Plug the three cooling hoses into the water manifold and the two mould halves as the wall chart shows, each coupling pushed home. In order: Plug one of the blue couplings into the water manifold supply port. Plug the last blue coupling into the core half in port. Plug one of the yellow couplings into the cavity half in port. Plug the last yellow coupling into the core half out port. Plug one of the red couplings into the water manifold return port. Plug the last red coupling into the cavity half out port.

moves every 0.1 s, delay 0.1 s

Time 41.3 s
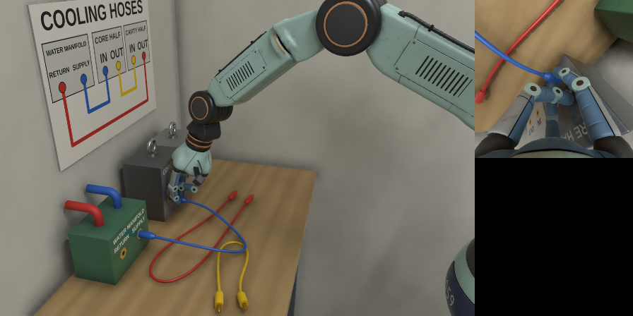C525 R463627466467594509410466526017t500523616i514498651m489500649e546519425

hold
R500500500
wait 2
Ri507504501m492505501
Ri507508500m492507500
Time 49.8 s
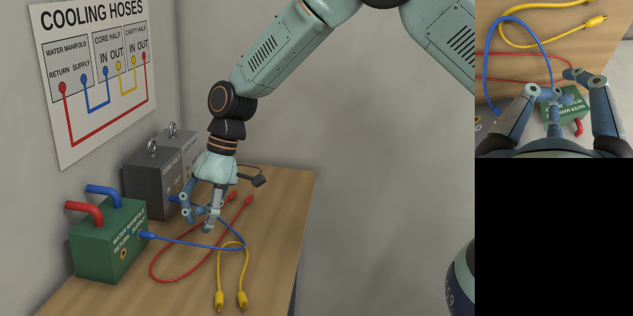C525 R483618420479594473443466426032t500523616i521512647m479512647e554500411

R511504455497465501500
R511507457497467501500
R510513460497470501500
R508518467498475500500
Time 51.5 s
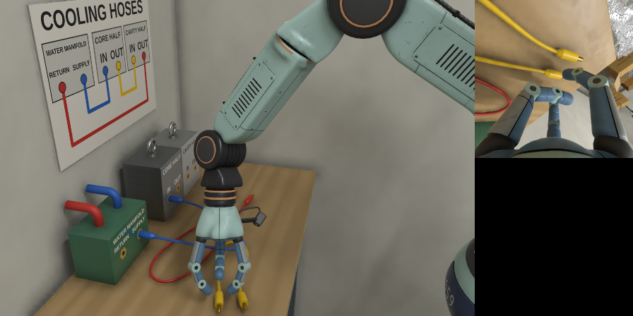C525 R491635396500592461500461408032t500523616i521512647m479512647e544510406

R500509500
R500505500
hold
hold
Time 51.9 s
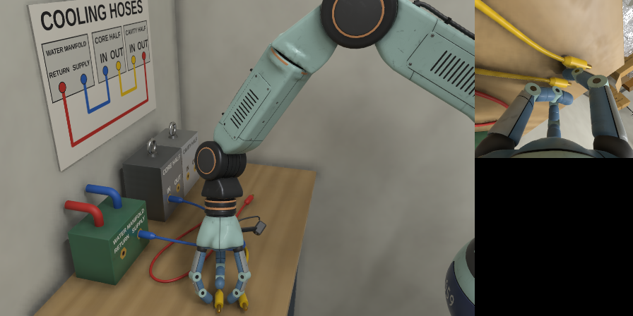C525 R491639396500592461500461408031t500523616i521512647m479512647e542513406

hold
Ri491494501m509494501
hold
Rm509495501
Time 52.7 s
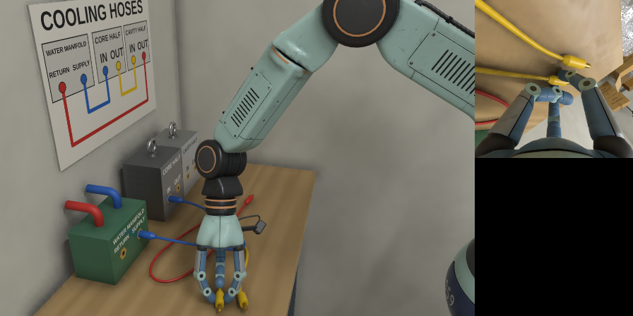C525 R491638396500592461500461408020t500523616i513508650m486507650e542513406

Ri492494497
Ri492494497m510496496
hold
Rm510496496
hold
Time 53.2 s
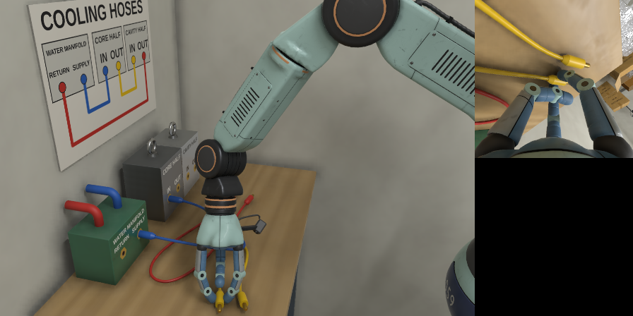C525 R491638396500592461500461408020t500523616i513507651m486507651e542513406

R500504500
R500500500i492493497
R500495501
R504487505500502500500i491496496m510498496
R509481511500504500500i490500496m509499497
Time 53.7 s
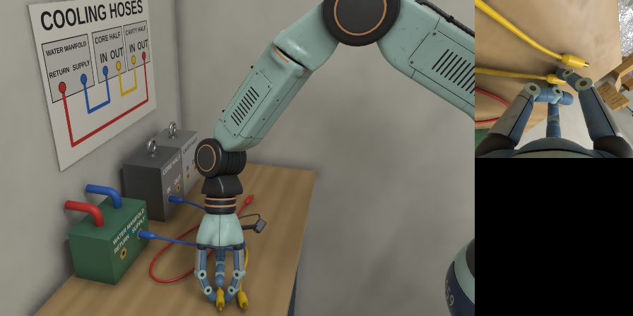C525 R491636397500592461499461408018t500523616i514503651m487505650e544510406

R518479520500508500500i490501497m509498498
R525481530500511500500
R530488537500512500500m510496496
R531494540500512500500i491500497m511496496
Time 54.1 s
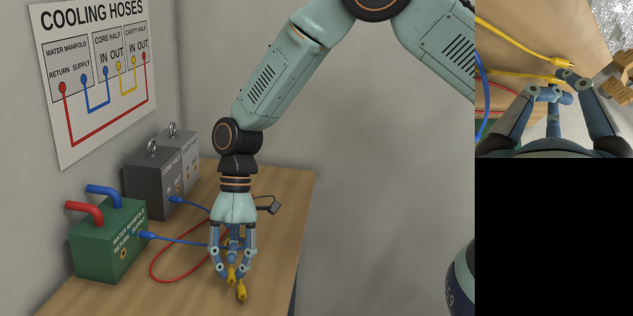C525 R498629405495592461489461409018t500523616i514504651m487505651e550503410

R531498542500512499500
R530500544500511499500
R526500545501511500500
R522499546501512500500
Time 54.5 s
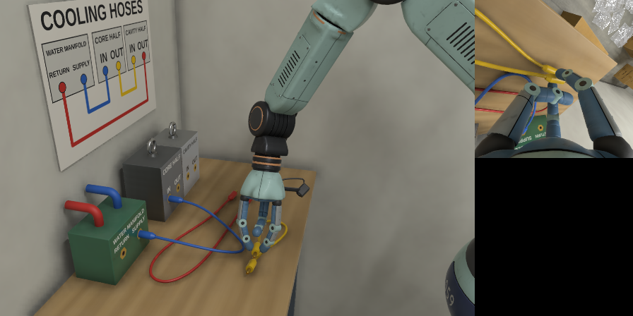C525 R511627423488592462473460412018t500523616i514504651m487504651e558499419

R518500547500514499500
R515500547500516499500
R512500546501519500500
R511500544501520500500
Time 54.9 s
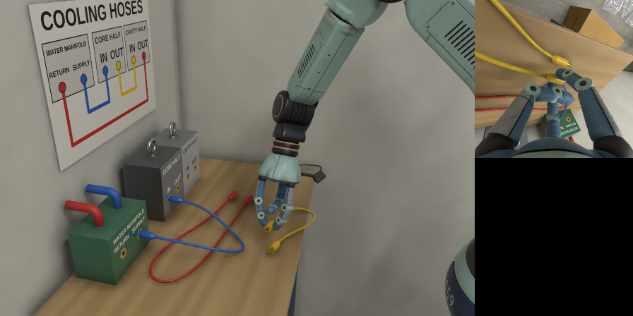C525 R519627443481592466455461420018t500523616i514504651m487504651e565499429

R509500541500522500500
R507500539500523500500
R504500536501524500500
R502500533501524500500
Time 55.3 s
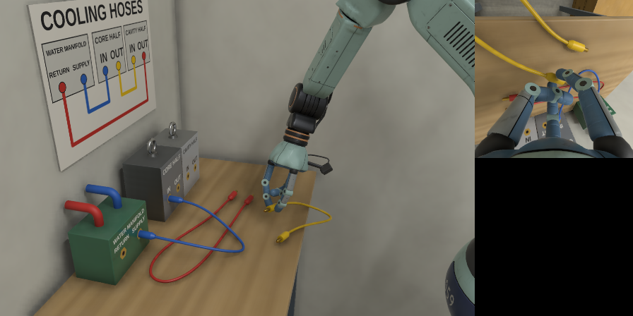C525 R522627462471592473432461438018t500523616i514504651m487503651e570500436

R499500530500525500500
R496500529500526500500
R491500526501525500500
R485500523501525500500
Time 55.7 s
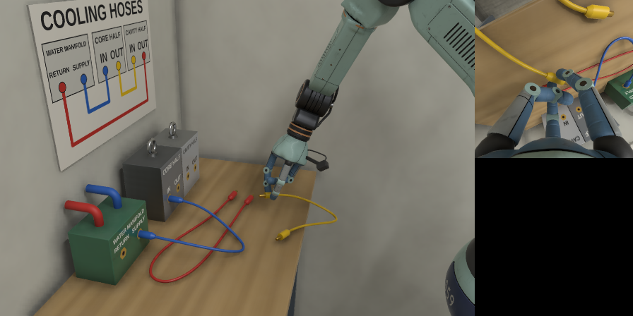C525 R521627477463592488412461472018t500523616i514505651m488503651e572501440

R475499520500524500500
R466499518500523500500
R458500516501519500500
R453500514501516500500
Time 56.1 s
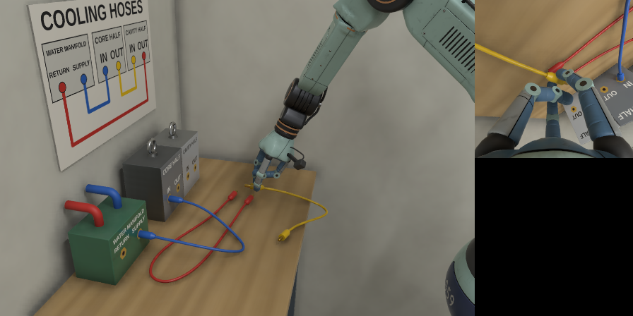C525 R511627485461592500408461500017t500523616i514505651m488503651e568504439

R450501513501514500500
R451501513500511501500
R455502512500508501500
R463502510501506501500
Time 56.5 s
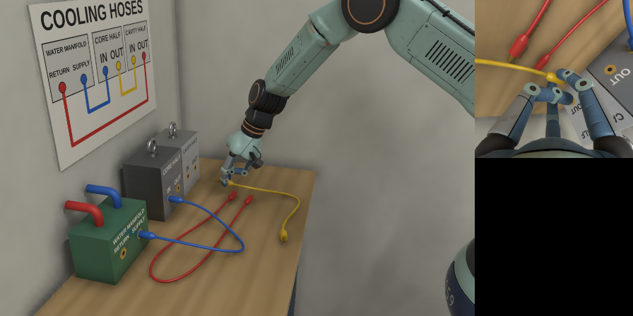C525 R488628492462592508410461520018t500523616i514505651m488503651e557516439

R475502506501504501500
R487502503
R495501501500501500500
R499500500500501500500
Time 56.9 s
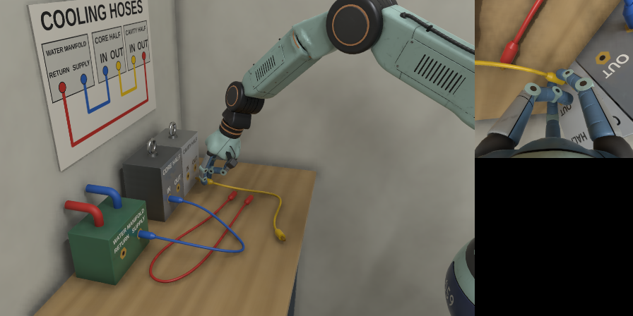C525 R479628495462592511411461524018t500523616i514505651m488503651e554521440

hold
hold
hold
hold
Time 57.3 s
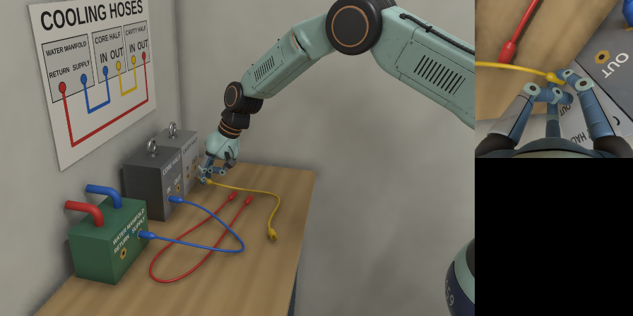C525 R479628494462592511411461525018t500523616i514505651m488503651e554521439

hold
R493499502
R487498503
R487499503
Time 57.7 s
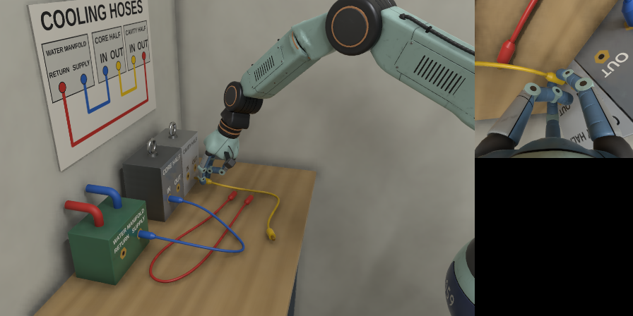C525 R478628495462592511411461525018t500523616i514505651m488503651e554522440

R492499503
R495499502
R496499502500500499500
R496498502499500497500
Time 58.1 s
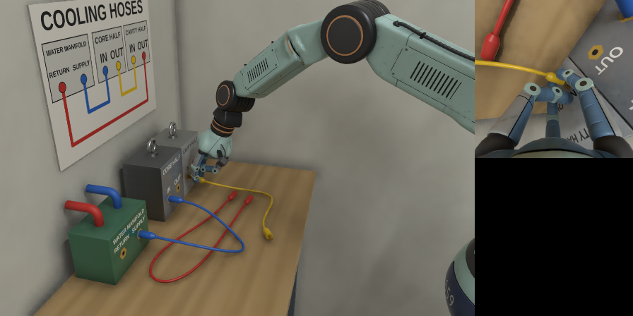C525 R474628496463592511411461525017t500523616i514505651m488503651e552525440

R496497503498500496500
R496497503498500496500
R496498503499500497500
R496498502500500498500
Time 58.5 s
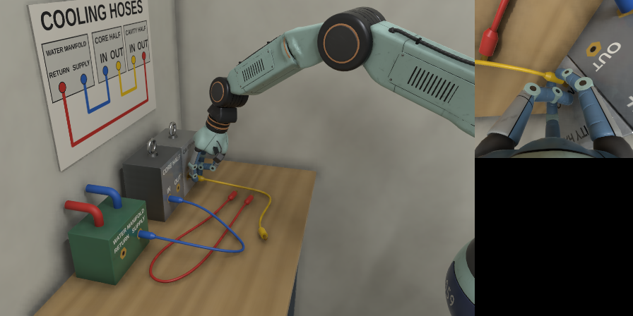C525 R472627497468594508409466526017t500523616i514502651m488501651e551529441

R496499501
R497499501
R498499501
R498500502
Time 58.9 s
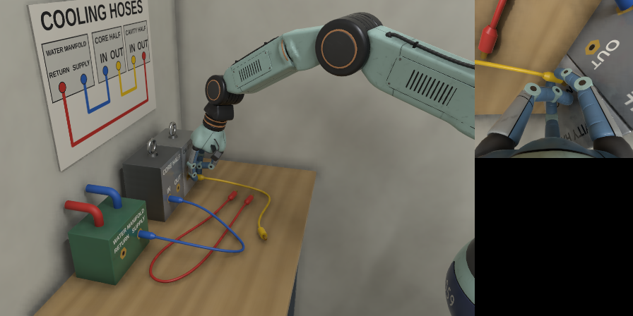C525 R472626497470595508409469526017t500523616i514501650m488500650e550531441

hold
R499501501
R500500499
hold
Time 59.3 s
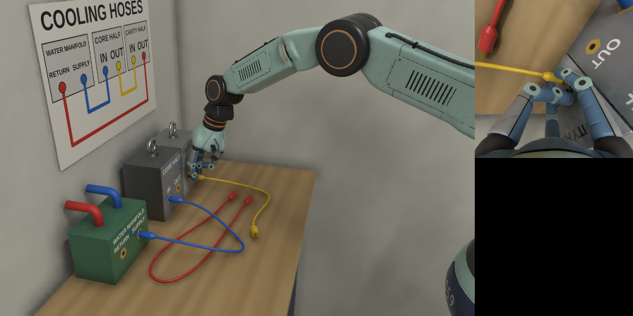C525 R472627497470595508409468525017t500523616i514501650m488500650e550531441

hold
hold
Ri508505501m491505501
Ri508506499m492506500
Ri508507499m492507500
